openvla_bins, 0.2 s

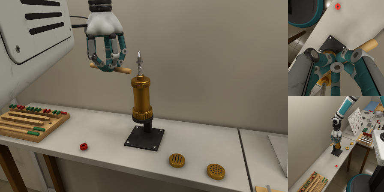R -107 -89 560, 4 90 43, 55 -38 74, 22, tips 0 -15 144, 15 -7 145, 13 16 146, -13 16 146, -15 -7 145. Base. Camera 433, -5 -90 -42

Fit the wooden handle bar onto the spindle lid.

147 103 110 128 123 124 11 128 127 129 128 128 128 128 128 128 128 128 128 128 128 128 128 128 128
